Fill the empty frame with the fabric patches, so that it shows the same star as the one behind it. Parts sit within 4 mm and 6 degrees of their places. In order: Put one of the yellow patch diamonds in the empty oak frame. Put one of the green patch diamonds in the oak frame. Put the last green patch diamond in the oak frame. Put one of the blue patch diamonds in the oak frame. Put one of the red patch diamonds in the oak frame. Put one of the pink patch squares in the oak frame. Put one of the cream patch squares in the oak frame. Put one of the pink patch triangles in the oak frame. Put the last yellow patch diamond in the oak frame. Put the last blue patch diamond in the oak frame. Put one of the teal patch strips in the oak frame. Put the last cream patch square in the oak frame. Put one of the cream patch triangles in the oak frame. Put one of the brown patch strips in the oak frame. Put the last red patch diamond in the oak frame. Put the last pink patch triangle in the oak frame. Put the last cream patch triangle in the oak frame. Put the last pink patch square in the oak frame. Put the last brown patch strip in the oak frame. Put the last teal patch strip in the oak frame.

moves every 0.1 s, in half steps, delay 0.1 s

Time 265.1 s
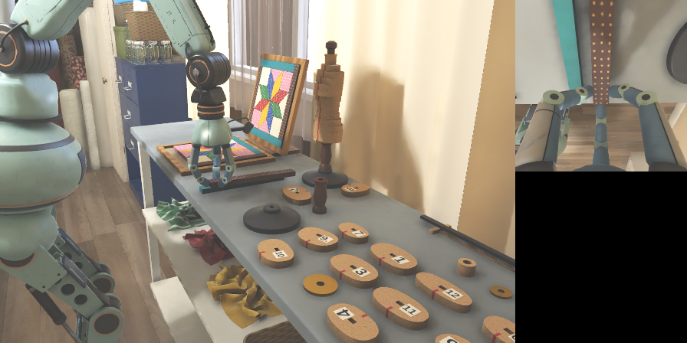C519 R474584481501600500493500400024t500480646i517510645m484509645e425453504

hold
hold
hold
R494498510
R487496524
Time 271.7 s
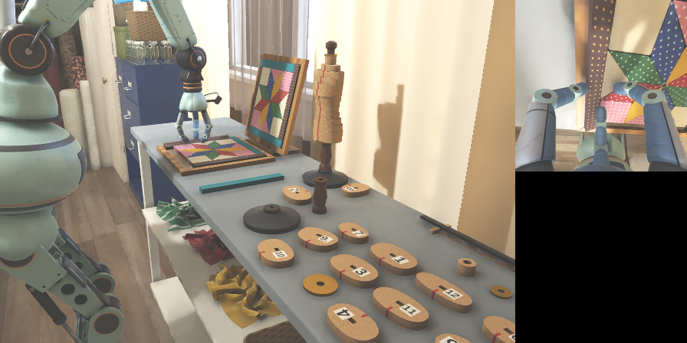C519 R448587585500600498507498400043t500470646i525515646m475514646e412450560

R502500498
R500494498
R500482500t500501501
R500472504
R498478504
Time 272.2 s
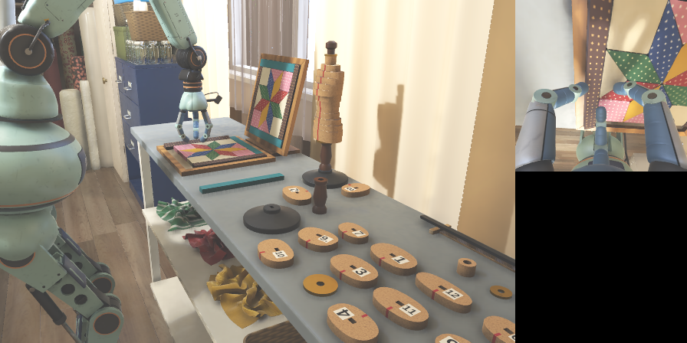C519 R448585585500600498507498400043t500470646i525515646m475514646e412448559

hold
hold
Rt500500499
hold
R500496504
R498494508
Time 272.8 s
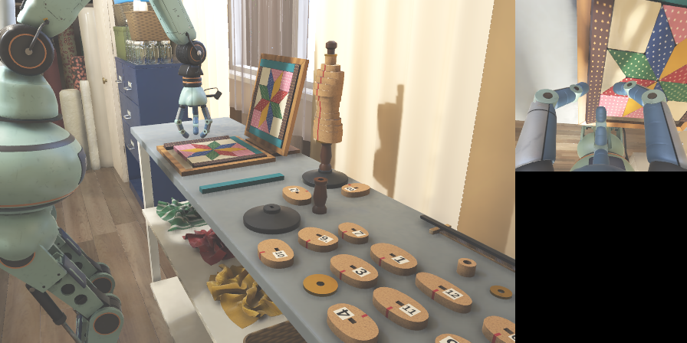C519 R448583585500600498507498400042t500471646i525515646m475514646e410447559

R498502508
R498510504
R500516500
R502518496
R502514496
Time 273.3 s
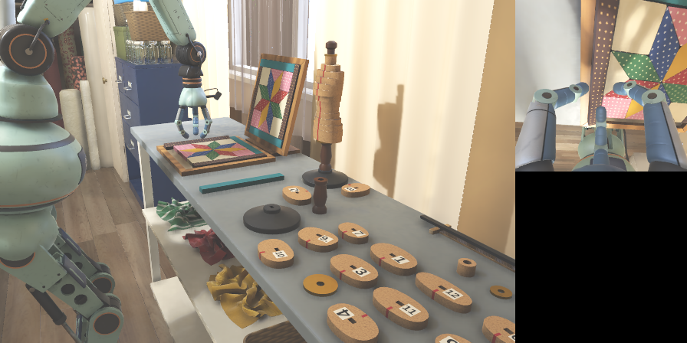C519 R448584587500600498507498400042t500471646i525515646m475514646e411448560

R502508496
R502504496
R502504496
R502504496
R502504496
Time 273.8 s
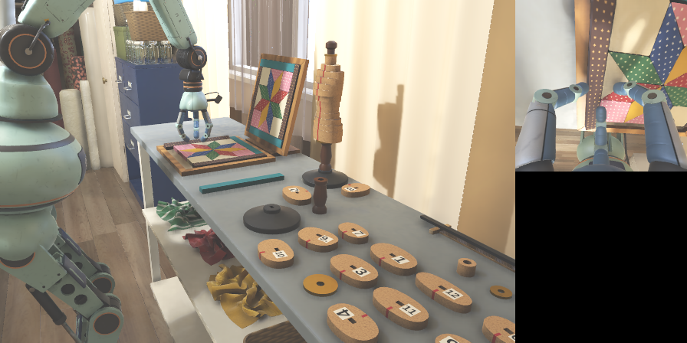C519 R448586586500600498507498400042t500471646i525515646m475514646e412449560

R502504496
R502504496
R500500498
R500494500
R500480502
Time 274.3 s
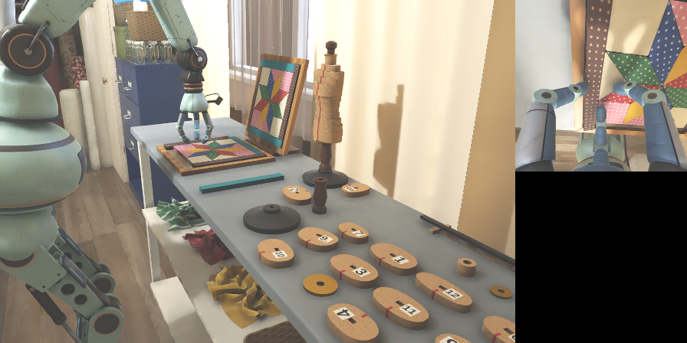C519 R449587585500600498507498400043t500470646i525515646m475514646e413450560

R498470502
R498480502
hold
hold
hold
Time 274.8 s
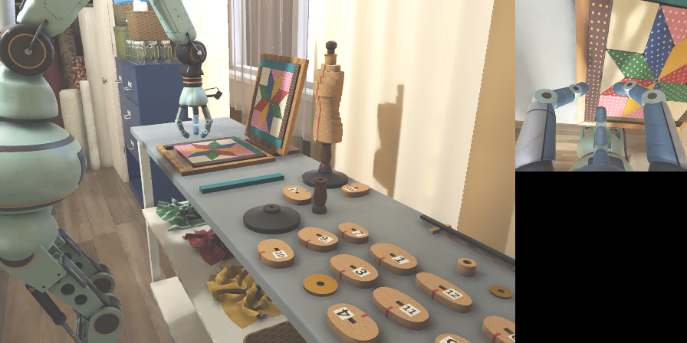C519 R448583585500600498507498400043t500470646i525515646m475514646e410447559

R502498488i499500500
R505496472t500504499i495497498m505497498
R512494448t500499500i499500500m501500500
R517494425t500504499i494496498m506497498
R521496405500504500500t500498501i502501501m498501501
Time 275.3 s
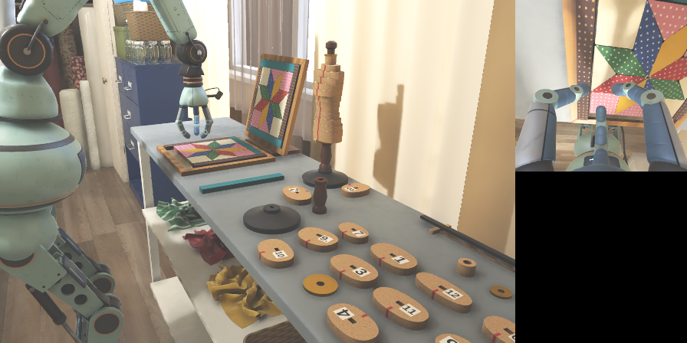C519 R450582579500600498507498400038t500472646i522513646m477513645e411445555

R524496391500506500500t500503499i496498499m504498499
R526498387500506500500t500499501i503502501m497502501
R524500387500506500500m498501501
R524500389500506500500
R524500387500506500500
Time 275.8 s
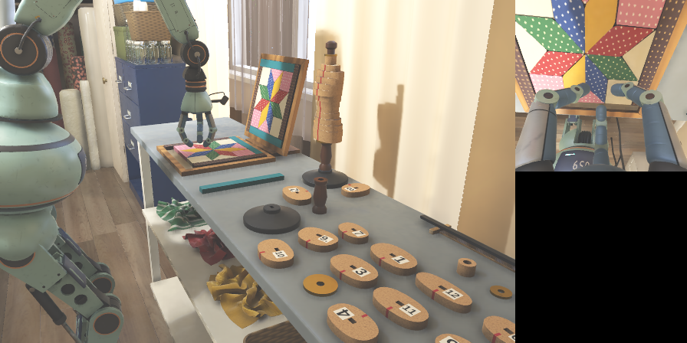C519 R456581550500600499502499400038t500472646i522513646m477513646e415443540

R524500389500506500500
R526500387500506498500
R526502387500506498500
R524506389500506500500
R524510393500506500500
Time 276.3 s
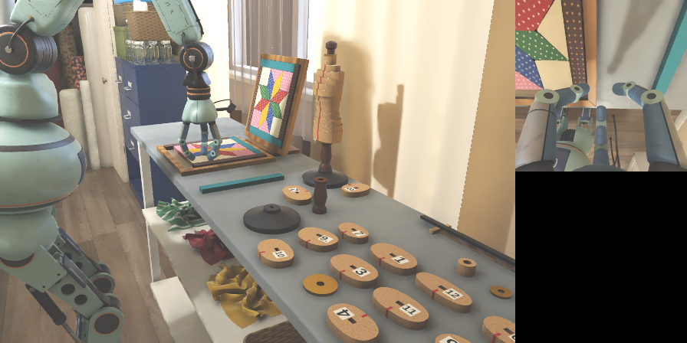C519 R463581518501600500496500400040t500472647i524514646m476514647e419444524

R522512403
R517514419498502498500
R512512440
R509508460
R505508476
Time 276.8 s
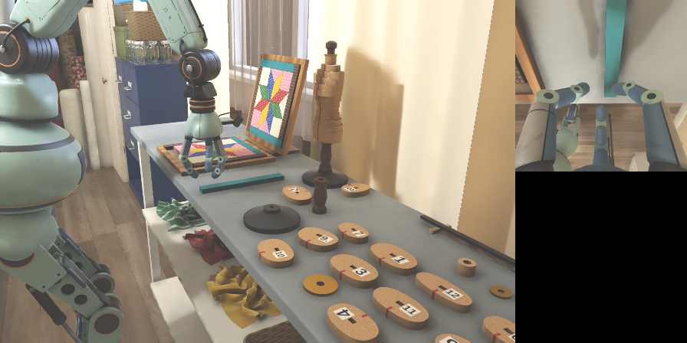C519 R468584494501600500493500400040t500472647i524514646m476514647e423449511

R502504490
hold
hold
hold
hold
R500508500
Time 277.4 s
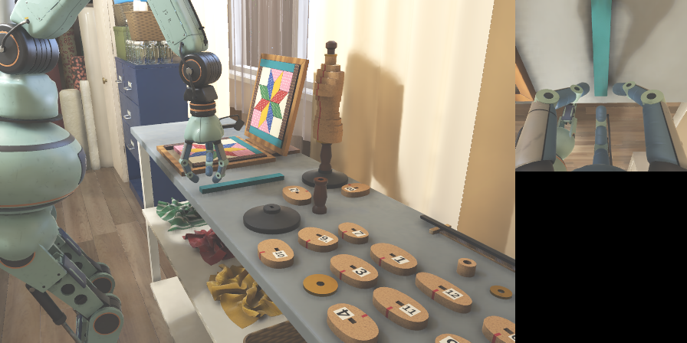C519 R468585491501600500493500400040t500472647i524514646m476514647e424450509

R500516500
R500524500
R500530498t500504500i497498500m503498500
R500524498t500504499i496498499m505497499
R498516500t500503500i498498500m502499500
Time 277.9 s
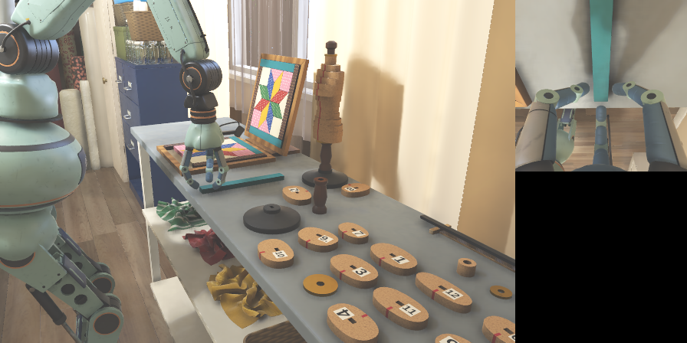C519 R468590491501600500493500400039t500472647i524514646m477514647e426453508

R500506500500500500500t500504498i495497498m505497498
R500502500t500499500i501500500m499500500
Rt500500501i500500501
Rt500502501i498499501m502499501
hold
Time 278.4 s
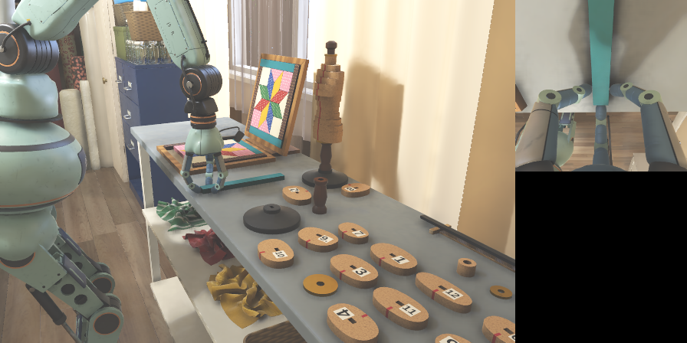C519 R468592491501600500493500400032t500475646i521512646m479512646e428454508

Rt500503499i497498499m504498499
Rt500508497i491495496m509495496
R500498500t500511495i487492493m513493493
R500490500
R500480500t500510496i487492494m513493494
R500466500t500510496
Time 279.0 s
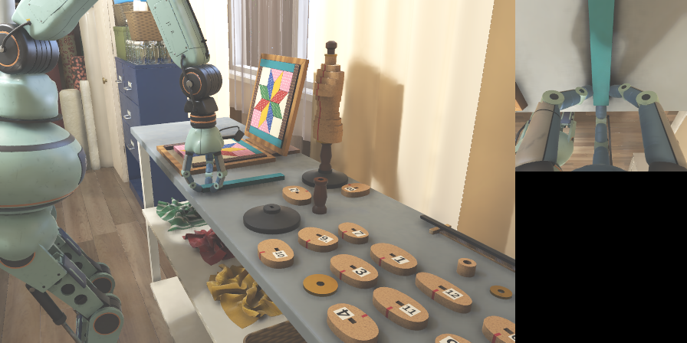C519 R468591491501600500493500400024t500480646i518510645m483510645e427454508

R500460500i486492493
R500468500t500511495m512492494
R498480500
R500490500
hold
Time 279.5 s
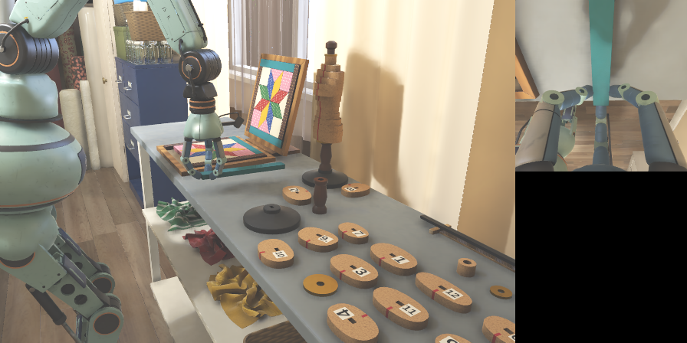C519 R468583491501600500493500400024t500480646i517510646m483509645e423448509

hold
R500500500
R498500502
R494498510500498500500
R491496520500494500500i486491493m513493494
R489496528500482500500
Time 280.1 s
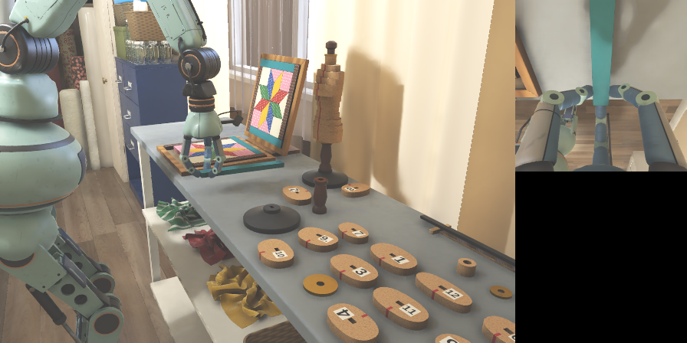C519 R467583492501600500494500400024t500480646i517510646m483509645e422448510

R487496532500470500500
R487496532500462500500
R487496528502458500500
R487496528502456500500
R487496528502454500500
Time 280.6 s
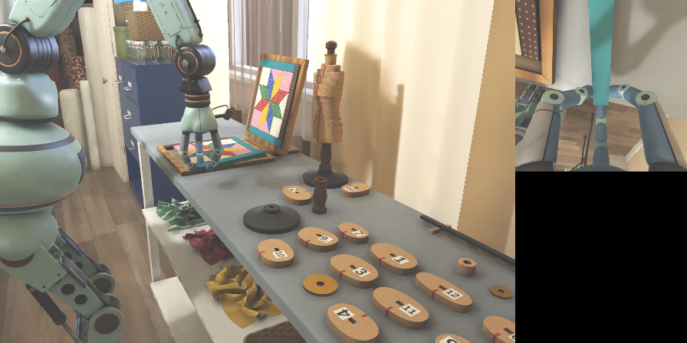C519 R464582501501600500526500404024t500480646i517510646m484509645e420445514

R487498530502456500500
R487500530500456500500
R487500528500454500500
R487498528502454500500
R487500528502456500500
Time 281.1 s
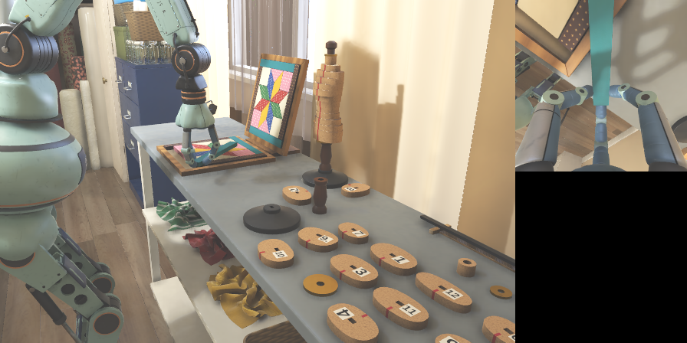C519 R460581509500600501565500424024t500480646i517510646m484509645e418443518

R487502530502456500500
R487504530502456500500t500511496i487491493m512493494
R487506528500456500500
R487506528500456500500
R489506528502456500500
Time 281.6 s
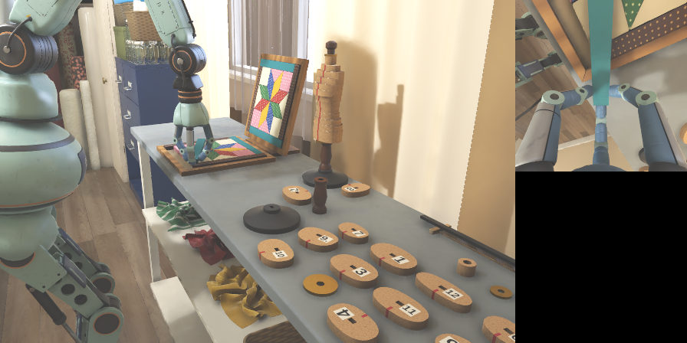C519 R457582517500600501590501457024t500479646i517510646m484509645e417442522

R489508528502456500500t500510496i488492494m510494495
R487510526502462500500t500509496i489492494
R487510528500470500500i490492495m509495496
R487512528500476500500
R489510526t500508496i490493495m508495496
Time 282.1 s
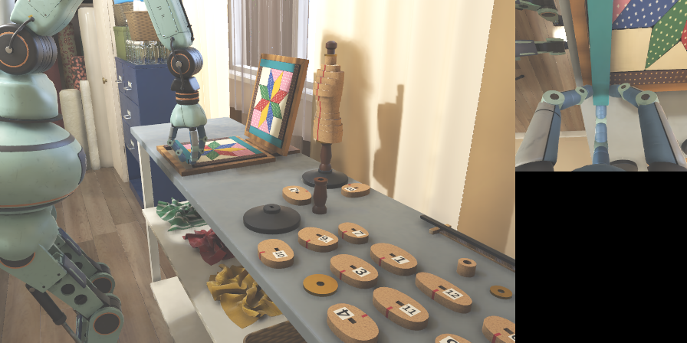C519 R453585525500600501600501492024t500479646i518510646m484509645e418443526

R493508518500496500500
R494504510m508495497
Rt500510496i489492494m509495496
R500500500t500511496i487491493m511494495
hold
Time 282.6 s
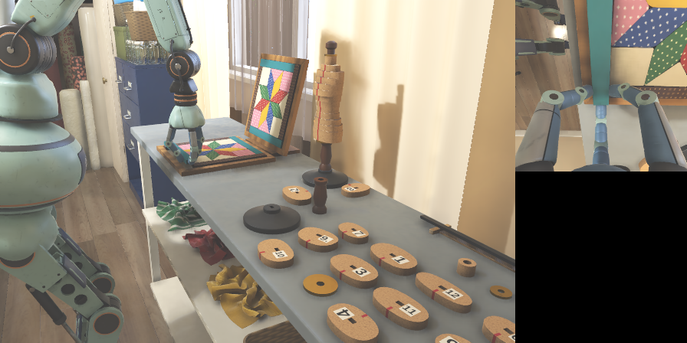C519 R452586528500600501600501496024t500479646i518510646m483509646e418443529

hold
R498502498500504500500i488492493m510494495
R496506498t500509496i489492494m509494496
R498506500498502498500i489493494m508494496
R500504500496502498500t500508496i490493495m508495496
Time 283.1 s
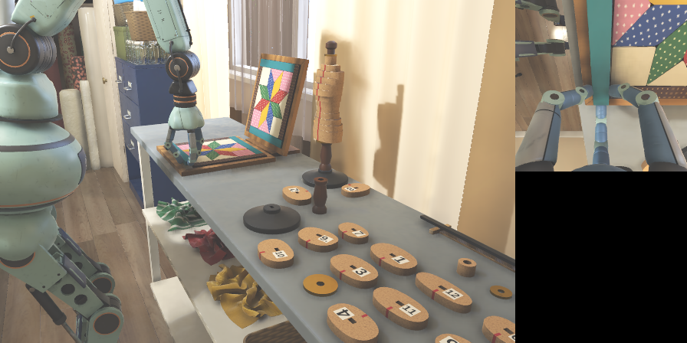C519 R451587528500600501600500494024t500479646i518510646m484509646e418444529

R500502502
R500502502498500498500
R500500502494500496500t500510496i489492494m509495496
R500500502492500496500t500508497i491494496m508496497
Rt500503499i497498499m503498499
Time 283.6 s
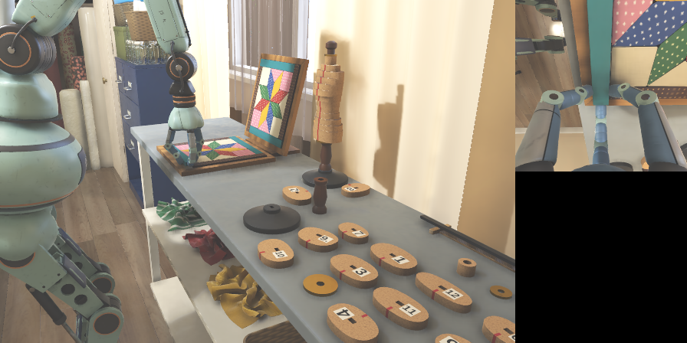C519 R452587528502600497600498493024t500479646i518509646m483509646e418444530

Rt500499500i501501500m499500500
Rt500497500i503502500m497501500
Rt500495500i504502500m495502500
Rt500492500i506504500m492505500
Rt500495500
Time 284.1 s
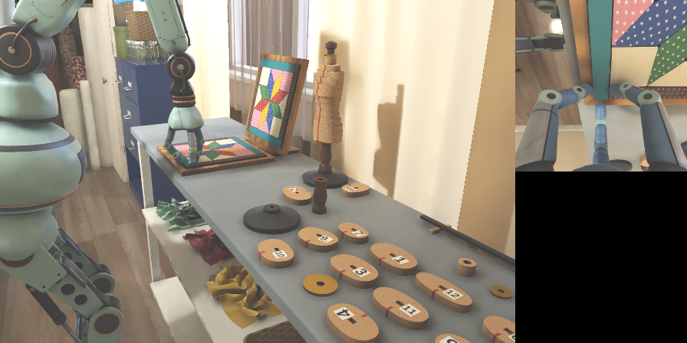C519 R452588528503600496600497493032t500475646i521512646m480511646e418444531

hold
hold
hold
R498488502
R496474506t500493500i506504500m494503500
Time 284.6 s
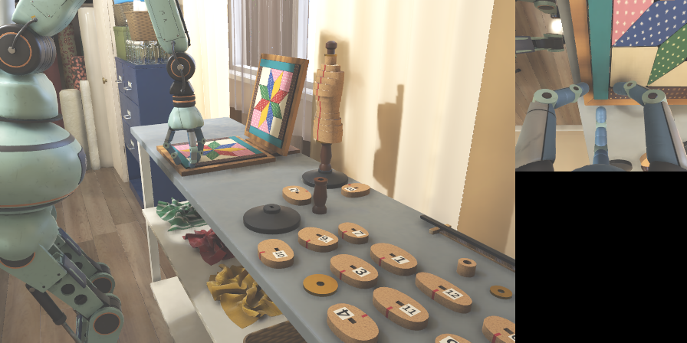C519 R451587528502600496600497493043t500471646i525515646m474515646e418444531

R485458525t500481500i516509500m484509500
R472448547500498500500
R459460572500490500500t500488500m489507500
R447480590500484502500i505503500
R442496600502478502500
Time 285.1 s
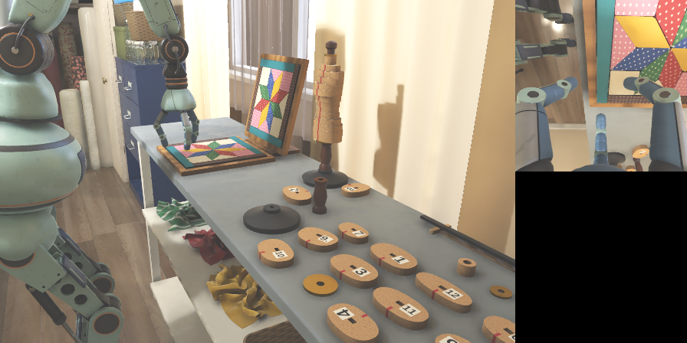C519 R444577541503600496600497498078t500453646i540523646m459523646e407436535

R442506602504476502500
R440512600502476502500
R442508598502476502500
R442490598504476504500
R445468592504476504500
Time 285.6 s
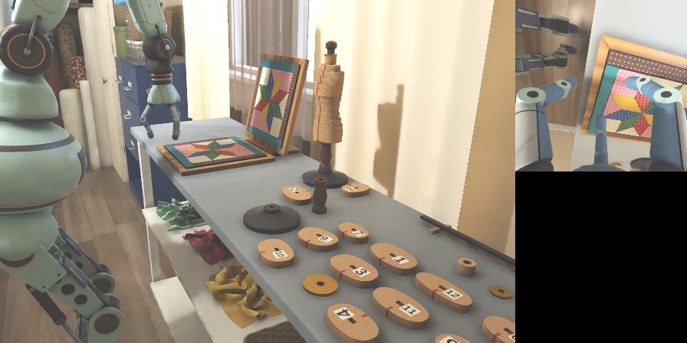C519 R428578568503600497598498520080t500452646i541524646m459524646e400435549

R453440580504476504500
R462418565502478504500
R472408549502480504500
R479410537502482504500
R485420527502488502500
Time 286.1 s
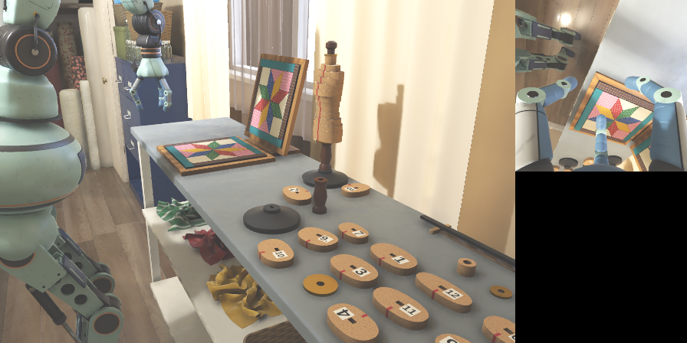C519 R417558587501600499592500540080t500452646i541524646m459524646e385428547

R489438520502494502500
R493460514
R496478508
R500490504
R500496502
